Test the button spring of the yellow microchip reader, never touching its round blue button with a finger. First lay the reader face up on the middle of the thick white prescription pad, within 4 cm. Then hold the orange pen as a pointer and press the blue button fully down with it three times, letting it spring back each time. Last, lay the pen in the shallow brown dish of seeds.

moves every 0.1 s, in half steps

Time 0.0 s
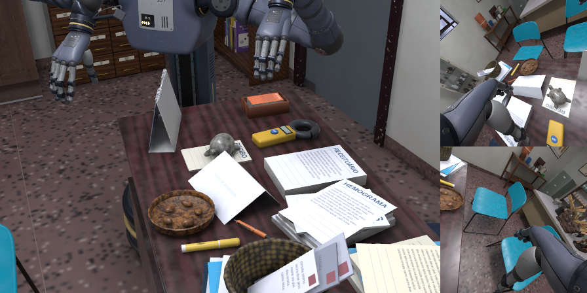C530 R407640559500600500462500408096t515488623i521606624m504606625r487607622l472604602e356592636 L523630561500600500538500592096t515512623i521394624m504394625r487393622l472396602e572637624

Lt500499500i500501500m500501500r500501500
L502508504500496500500t500491501i500509501m500509500r500509500l500507504
L504520508500488500500t500488501i500513501m500512500r500512500l500509505
L506534514500480500500t500486501i500513501m500512500r500512500l501509504e496534518
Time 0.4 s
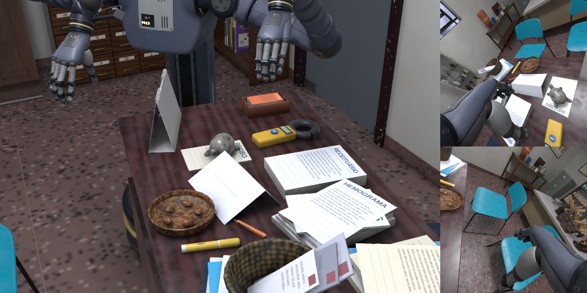C530 R407640559500600500462500408096t515488623i521606624m504606625r487607622l472604602e356592636 L524633562500600500533500595082t515502624i521406625m504404625r487404622l472403606e571640625

L510548518500474500500t500497500i500501500m500501500e499538530
L513558522500470500500t500489500i500505500m500503500r500506500l500505502e501542540
L513562524500466500500t500497500i500503500m500505500e503540546
L513564526500464500500m500505500e503532552
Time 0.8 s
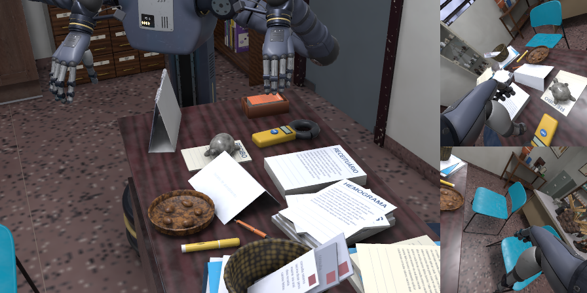C530 R408640559500600500462500408096t515488623i521606624m504606625r487607622l472604602e356592636 L527645567500600500509500600068t515493625i521411626m504410625r488411622l472409609e571649633

L513566526500464500500t500496500i500502500m500501500e503528554
L513566526500464500500t500501500i500501500m500501500e499530552
L515566526500464498500e493536546
L515564524502466498500i500499500e489536542
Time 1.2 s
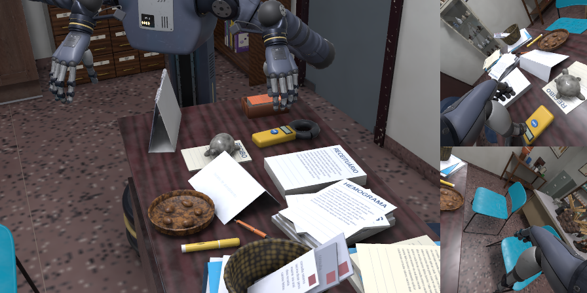C530 R408640559500600500462500408096t515488623i521606624m504606625r487607622l472604602e356592636 L530660573500600500482500598067t515494625i521412626m504411625r488411622l472410609e571656645

L513562524502468500500m500501500e487532540
L508552520500472500500e489524536
L508540516500478500500e493518528
L506524510500486500500
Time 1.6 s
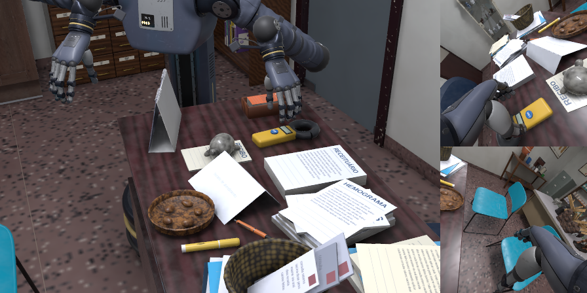C530 R408640559500600500462500408096t515488623i521606624m504606625r487607622l472604602e356592636 L532670577500600500463500593068t515495625i521412626m504411625r488411622l472410609e569662652

L502512504
hold
hold
L500500500
L500512500
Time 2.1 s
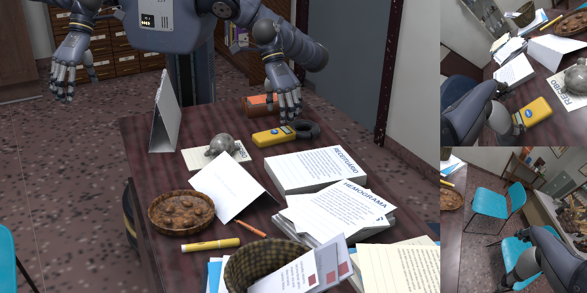C530 R408640559500600500462500408096t515488623i521606624m504606625r487607622l472604602e356592636 L532671577500600500462500593068t515495625i521412626m504411625r488411622l472410609e568663653

L498528502
L498546504
L498556502
L498556502
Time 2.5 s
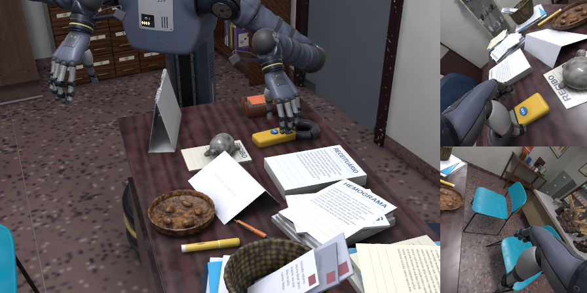C530 R408640559500600500462500408096t515488623i521606624m504606625r487607622l472604602e356592636 L532680577500600500463500593068t515495625i521411626m504412625r488411622l472410609e566666659

L500548502
L500534502500500498500e498502518
L498522502e500498510
L500510500e500500506
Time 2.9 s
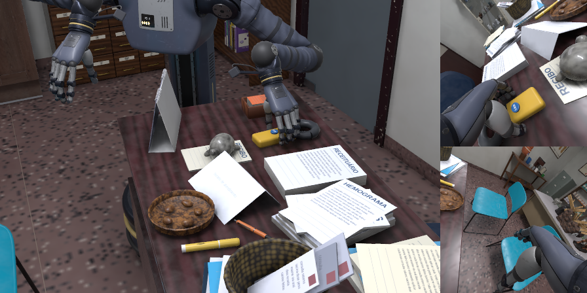C530 R408640559500600500462500408096t515488623i521606624m504606625r487607622l472604602e356592636 L532688577501600500463500593068t515495625i521411626m504412625r488411622l472410609e565667663

L500504500
hold
hold
Lt500497500i500503500m500504500r500504500l500505500
Lt500489500i500511500m500512500r500512500l500512500
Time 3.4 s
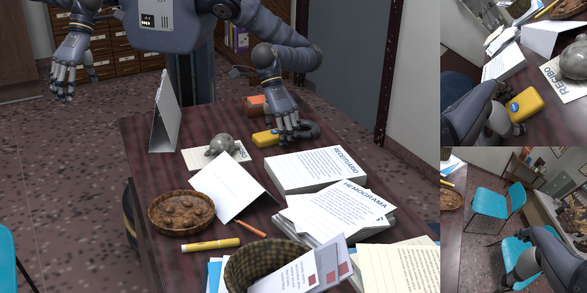C530 R408640559500600500462500408096t515488623i521606624m504606625r487607622l472604602e356592636 L532689577501600500463500593067t515494625i521412626m504413625r488412622l472411609e565667664

Lt500489500m500512500r500512500l500512500
Lt500489500i500511500m500512500r500512500l500512500
Lt500499500i500501500m500501500r500505500l500503500
Lt501487498i500505499m500502499r500502500
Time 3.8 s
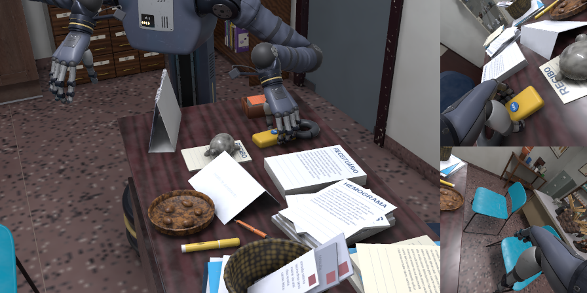C530 R408640559500600500462500408096t515488623i521606624m504606625r487607622l472604602e356592636 L532689577501600500463500593049t515487625i521423626m504424626r487425622l472426609e565667664

Lt501473494i500511498m500504498r500503499
Lt502467492i500515497m500508498r500504499
Lt501470493
Lt501467491i499520496m500513497l500504500
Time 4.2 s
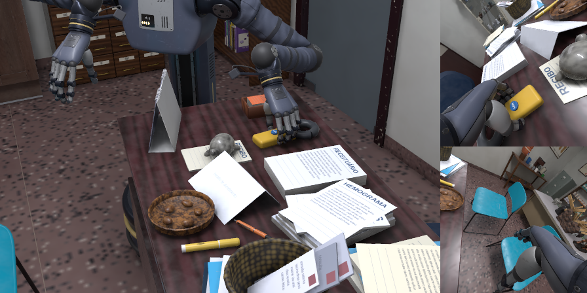C530 R408640559500600500462500408096t515488623i521606624m504606625r487607622l472604602e356592636 L532689577501600500463500593046t516484624i521422625m504423625r487424622l472424609e565667664

hold
Lm501512497
Ll501502500
L500498500
L500486500
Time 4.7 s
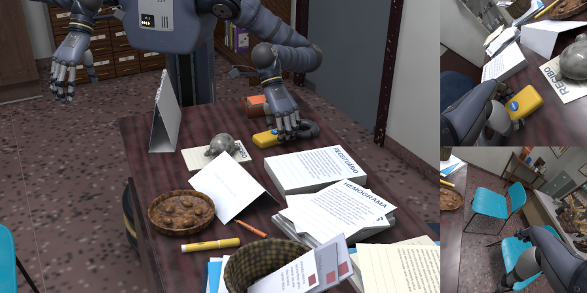C530 R408640559500600500462500408096t515488623i521606624m504606625r487607622l472604602e356592636 L532688577501600500463500593046t516484625i520423625m504424625r487424622l472427609e565667663

L500470500
L500446498500502500500
L502430492500504500500t500467490i500519496l500502500
L507424468500506500500
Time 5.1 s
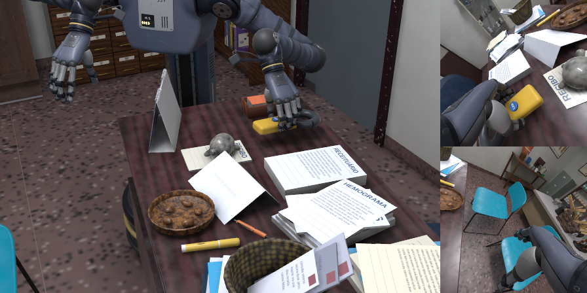C530 R408640559500600500462500408096t515488623i521606624m504606625r487607622l472604602e356592636 L532676576500600500464500593046t516484624i521423625m504423625r487424622l473429609e567665658

L513432440500508500500e522456423
L518458414500508500500e522448425
L524484399500506500500t499467491r501505499l500499500
L525496395500506500500
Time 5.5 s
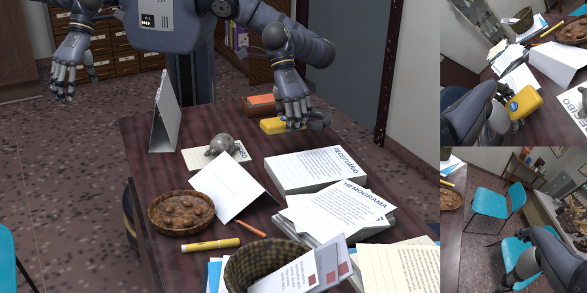C530 R408640559500600500462500408096t515488623i521606624m504606625r487607622l472604602e356592636 L536669557500600501469499595046t516484624i521423625m504423625r487424622l473429609e571655642

L523498393498506500500
L521500393498506498500
L522502397498506498500
L518518420498506500500
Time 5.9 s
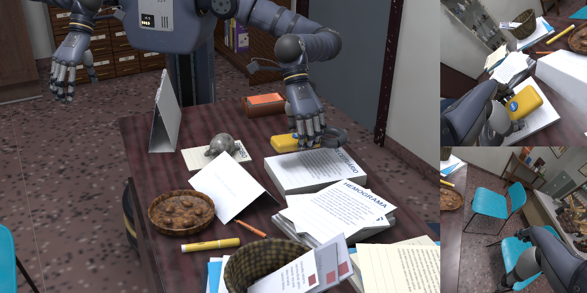C530 R407640559500600500462500408096t515488623i521606624m504606625r487607622l472604602e356592636 L541669534501600501474499597046t515484624i521423625m504423625r488424622l473428609e572643628

L513536446498506500500
L505542472l500501500
L500536492498504500500
L498522500
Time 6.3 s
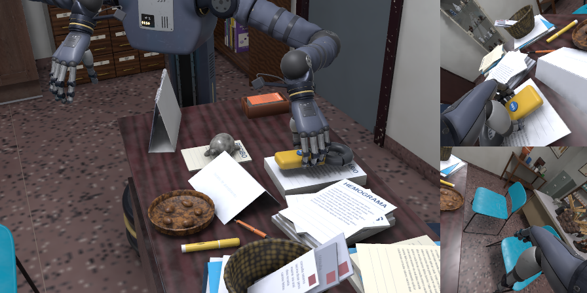C530 R408640559500600500462500408096t515488623i521606624m504606625r487607622l472604602e356592636 L543678529500600501477499597046t515484624i521423625m504423625r488424622l473429609e570643625

L498506502
hold
hold
L500508500498500498500
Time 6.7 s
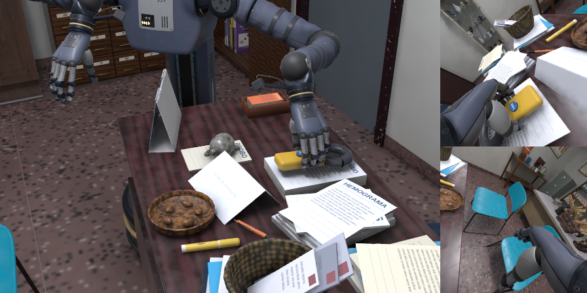C530 R408640559500600500462500408096t515488623i521606624m504606625r487607622l472604602e356592636 L542678529500600500477500597046t515484624i521423625m504423625r488424622l473429609e570644626

L500516500
L500516502500500498500
L498510502
L498508500
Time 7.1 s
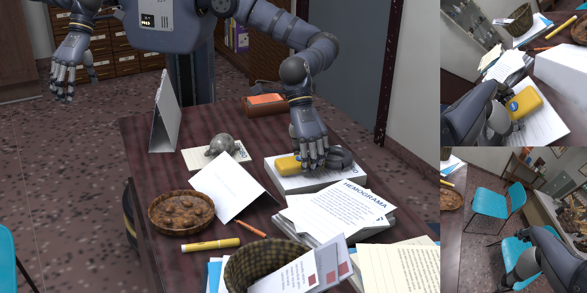C530 R407640559500600500462500408096t515488623i521606624m504606625r487607622l472604602e356592636 L542681529502600500477501597046t515484624i521423625m504423625r488424622l473429609e570645626

L500506500
L500506500
hold
hold
L500500500500500500500
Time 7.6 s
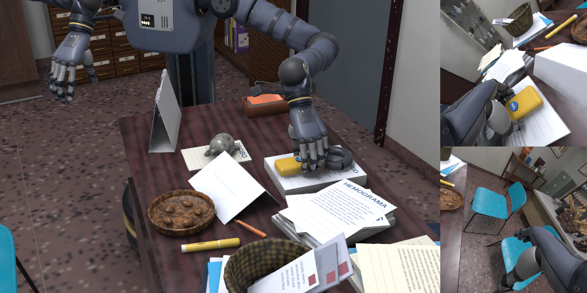C530 R407640559500600500462500408096t515488623i521606624m504606625r487607622l472604602e356592636 L542681529502600499477501597046t515484624i521423625m504423625r488424622l473429609e570645626

hold
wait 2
L500498500500500500500
hold
hold
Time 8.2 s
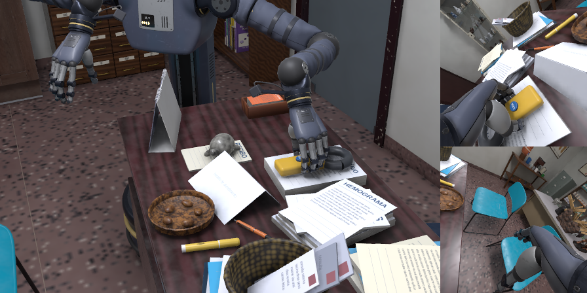C530 R408640559500600500462500408096t515488623i521606624m504606625r487607622l472604602e356592636 L543681529503600500477501597046t515484624i521423625m504423625r488424622l473429609e570645626

hold
Lt500476495i500513498m500508498r500503499
Lt500493500i500504500m500502500r500501500
L500502500t500501500i500499500m500499500r500499500l500499500
Lt500502500i500498500m500498500r500498500l500497500
Lt500502500i500496500m500497500r500496500l500496500
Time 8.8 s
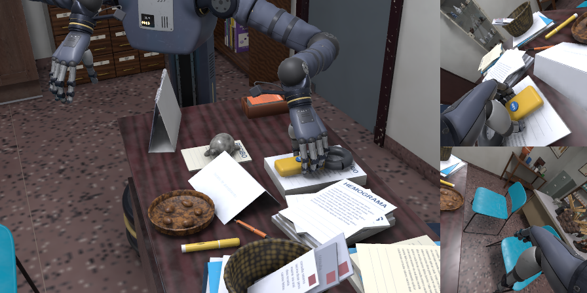C530 R408640559500600500462500408096t515488623i521606624m504606625r487607622l472604602e356592636 L543681529503600500477501597051t515487624i521421626m504421626r487422622l473427609e570645626

Lt500504500i500496500m500496500r500495500l500494500
Lt500506500i500494500m500494500r500494500l499486500
Lt500504500i500497500l500489500
Lt500501500m500498500
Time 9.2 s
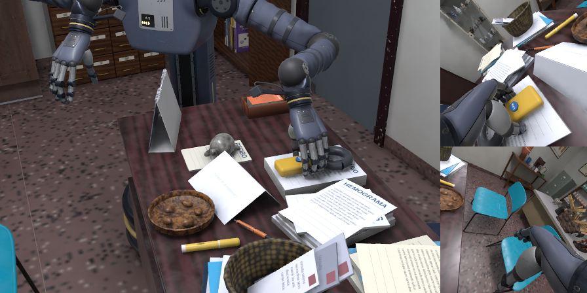C530 R408640559500600500462500408096t515488623i521606624m504606625r487607622l472604602e356592636 L543681529503600500477501597061t515492625i521416626m504416626r487416622l473414609e570645626

hold
L500496500t500499500
L500486502500500504500
L500472502l499499500
L500454502
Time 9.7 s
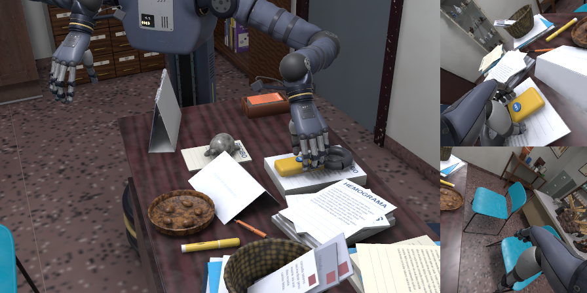C530 R408640559500600500462500408096t515488623i521606624m504606625r487607622l472604602e356592636 L543677529501600500477501597061t515491625i521416626m504416626r487416622l473413609e570644626

L500440500
L500444500
L500458500
L500478500
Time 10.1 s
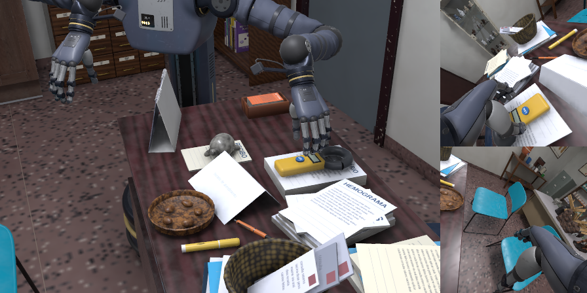C530 R407640559500600500462500408096t515488623i521606624m504606625r487607622l472604602e356592636 L543666529501600499477501597061t515491625i521416626m504416626r487416622l472413609e571639624

L500492500
hold
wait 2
Lt500502500i499496500m500506498r500501500
Lt499509501i497489501m500523488r500517494l501509501
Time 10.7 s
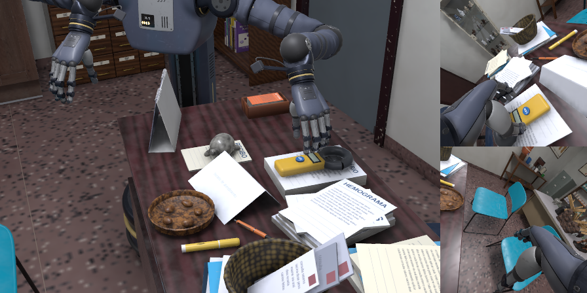C530 R408640559500600500462500408096t515488623i521606624m504606625r487607622l472604602e356592636 L543666529501600500477501597061t515493625i521413626m504420624r487417621l472413609e571639624

Lt500516500i496484500m501534469r501536478l504530494
Lt500517498i495486498m502531457r502540455l507545473
Li497491497r502524454l505535454
Lt500506498r501507471l502515463
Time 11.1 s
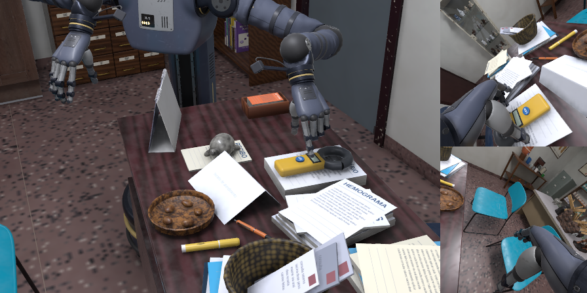C530 R408640559500600500462500408096t515488623i521606624m504606625r487607622l472604602e356592636 L543666529501600500477501597069t515511623i516397625m506456580r489460572l479462572e571639624

Lm500502493l500502482
L500500500t500501500m500500495r500499497l501500496
Ll501500498
Lr500500499l501500498
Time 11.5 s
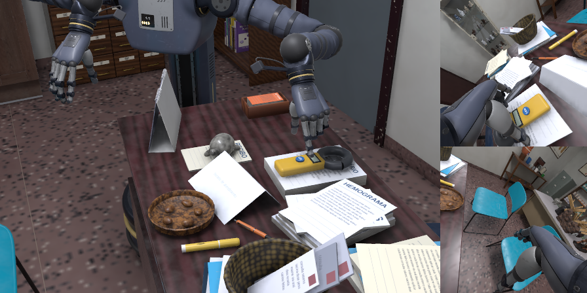C530 R408640559500600500462500408096t515488623i521606624m504606625r487607622l472604602e356592636 L543666529501600500477501597070t515513623i515399625m506457575r490460566l479462563e571639624

Lt500495501i499501500l500499497
L492500488500502500500t500488501i499509500
L481500472500506500500t500486501i500510500
L471500451498508500500t500488498i500508498
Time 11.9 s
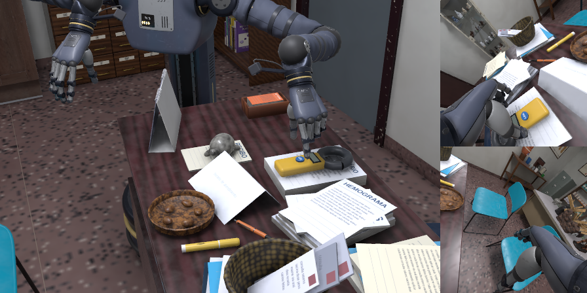C530 R408640559500600500462500408096t515488623i521606624m504606625r487607622l472604602e356592636 L540666525501600500480501598051t515499624i515409626m506456575r490460566l479461560e570639621

L460500435498510500500t500489492i500509488
L452500423498512500500t501487483i501511482
L448500415496514500500i501510485
L444498413496514500500t501490490i502510493
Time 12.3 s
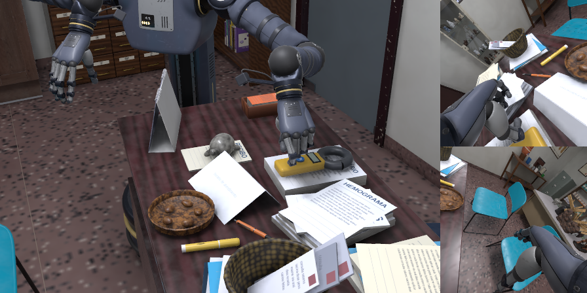C530 R408640559500600500462500408096t515488623i521606624m504606625r487607622l472604602e356592636 L530666508501600498489502599029t516484608i516423608m506456575r490460566l479461560e556645606

L444498413496514500500t500490497i501510499
L446500411494516500500t500497499i500502499l500500499
L446502411494516500500t500502500i500501500
L448512415496514500500t500499500i500502500
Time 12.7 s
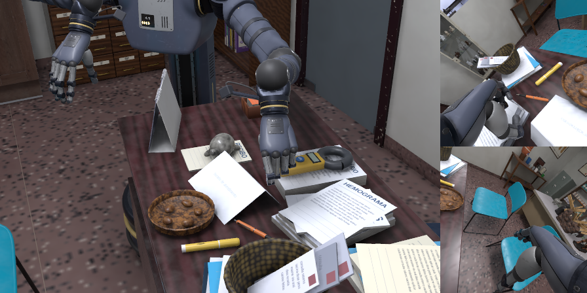C530 R408640559500600500462500408096t515488623i521606624m504606625r487607622l472604602e356592636 L518666489500600496501504600022t517480607i517429607m506456574r490460566l478461559e537643591

L450528421496514500500
L463550443494514500500t500496500
L481570470494514500500t501496499i501505499m500500499r500500499
L496570488496510500500t501500500i500501500m501500500r501500500
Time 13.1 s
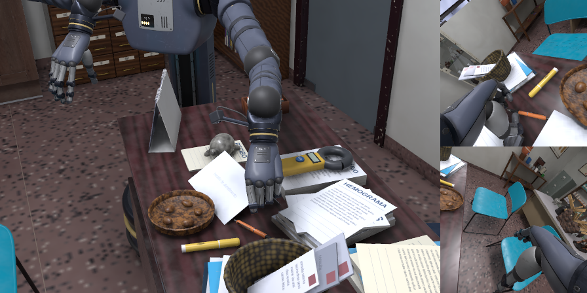C530 R407640559500600500462500408096t515488623i521606624m504606625r487607622l472604602e356592636 L511678478499600494511506599015t517475606i517434607m506457574r490460566l478461559e522638584

L502556496498506500500t500498499i500503499m500500499
L502532500t500499500i500498500m500500501r500500501
L498514502t500499500
Li500498501
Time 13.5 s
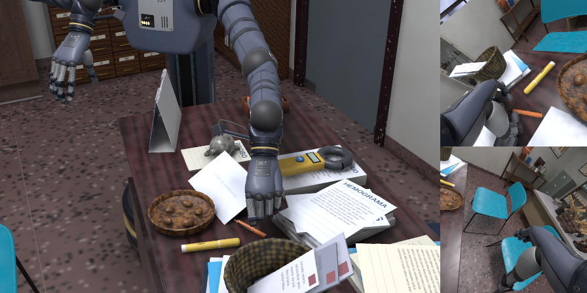C530 R407640559500600500462500408096t515488623i521606624m504606625r487607622l472604602e356592636 L511684478499600494513506599014t517474606i518432607m506457575r490460566l478461559e520640584

hold
L502500500
L502510500
L500524500498502500500
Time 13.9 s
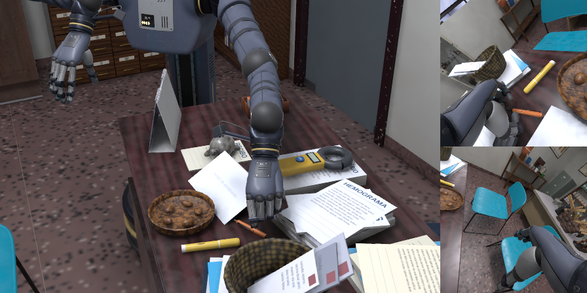C530 R407640559500600500462500408096t515488623i521606624m504606625r487607622l472604602e356592636 L512685478499600493513507599015t517474606i517432608m506457575r490460566l478461559e520640584

L500536502
L502536502
L504530500500502500500
L502522500
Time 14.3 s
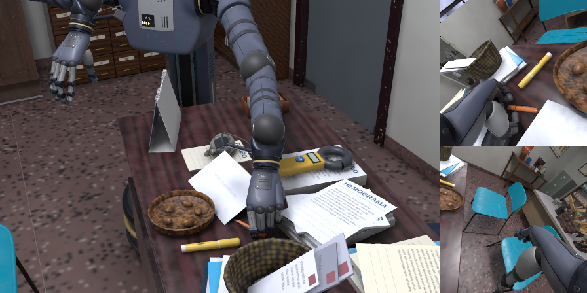C530 R408640559500600500462500408096t515488623i521606624m504606625r487607622l472604602e356592636 L512692478499600493515507599015t517474606i517432608m506457575r490460566l478461559e519642584

L500514500
L500512502
L500510500
L500506500
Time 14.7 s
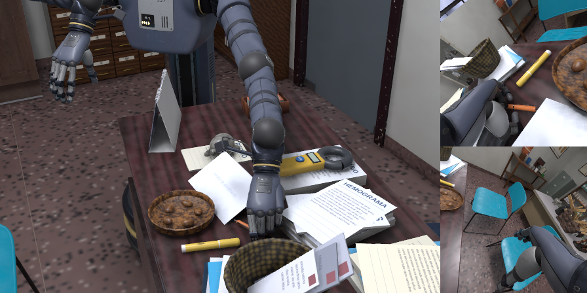C530 R408640559500600500462500408096t515488623i521606624m504606625r487607622l472604602e356592636 L512694478499600493515507599015t517474606i517432608m506457575r490460566l478461559e518642584

L500506500
hold
L500506500t500501501
hold
Lt500499501i500502500
Lt500496501i500505500
Lt501496501
Lt501496500i501505500
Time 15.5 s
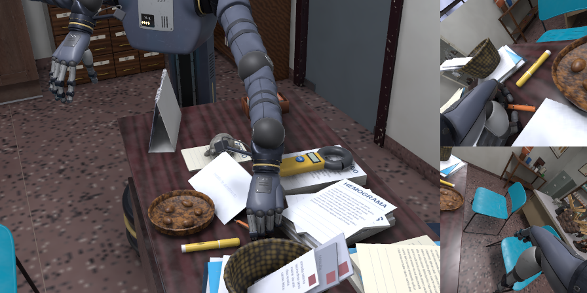C530 R407640559500600500462500408096t515488623i521606624m504606625r487607622l472604602e356592636 L512694478499600493515507599010t517472606i518436608m506457575r490460566l478461559e518642584

Li501505500
Li501505500
Lt500498501i500505500
Lt500497501i500505500
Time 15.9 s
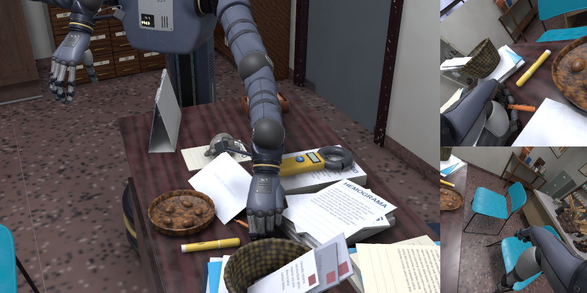C530 R407640559500600500462500408096t515488623i521606624m504606625r487607622l472604602e356592636 L512694478499600493515507599005t517469606i519441608m506457575r490460566l478461559e518642584

Lt500496501i500505500
Li500501500
L500508500t501496498i501505497m500500499r500500499
Lt501490495i502511493m500500497r500500497l501499498
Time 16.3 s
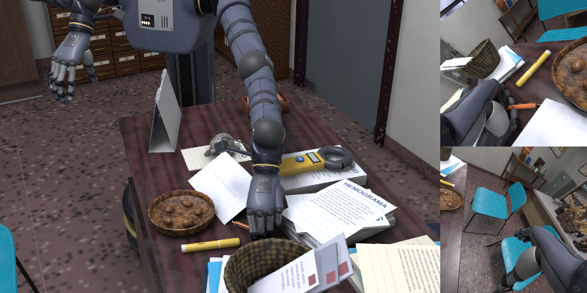C530 R407640559500600500462500408096t515488623i521606624m504606625r487607622l472604602e356592636 L512694478499600492515508599001t517466606i518444608m506457574r490460566l478461559e518642584

Lt502485491i503516489
Lm500500497r500500497l501500497
Lt502484492i503516490m500500497r500500497l500500498
Lm500500497r500500497l500500498
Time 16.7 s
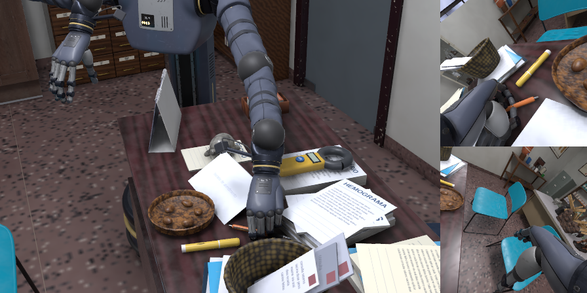C530 R408640559500600500462500408096t515488623i521606624m504606625r487607622l472604602e356592636 L512695478499600492515508599000t518464605i520446607m506457570r490460562l479460556e518642584

Lm500500497r500500497l500500498
Lm500500497r500500497l500499498
L496500502
L486492500m500500497r500499498l500499498
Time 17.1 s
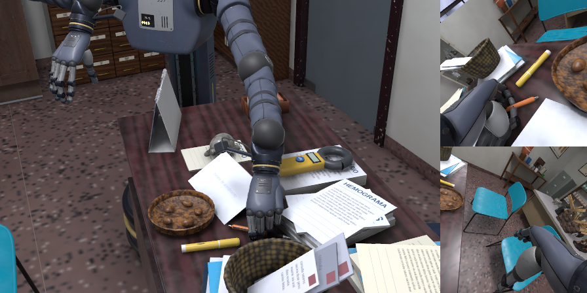C530 R408640559500600500462500408096t515488623i521606624m504606625r487607622l472604602e356592636 L512695478499600493515508599000t518464605i520446608m506457567r490460559l478459554e518642584

L472476497
L460456495500498500500
L470430497500488500500i503516489m500499498r500499499l500499498
L486406498502480502500
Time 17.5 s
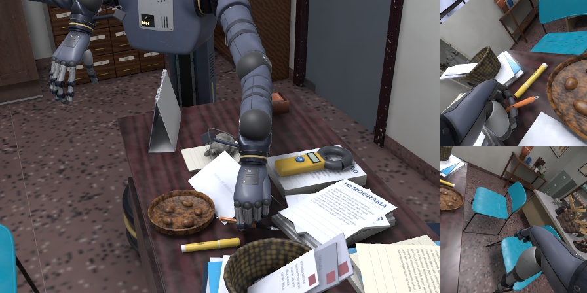C530 R407640559500600500462500408096t515488623i521606624m504606625r487607622l472604602e356592636 L505686477499600493511507599000t518464605i519446608m506456564r490459558l478459552e517641584

L504398514504474502500
L513406540504472500500m500499499r499499499
L524438567502476500500
L532472589502482500500
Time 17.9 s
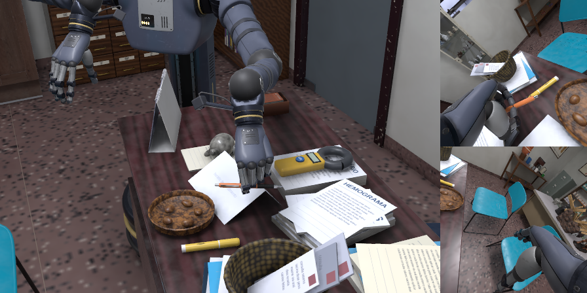C530 R407640559500600500462500408096t515488623i521606624m504606625r487607622l472604602e356592636 L507667485500600494492506599000t518464605i519446608m506455562r490458556l478458550e526642587

L538494601504486500500
L539500603504488502500e589528560
L537500603504488502500e588516564
L537500605504488500500e584506566
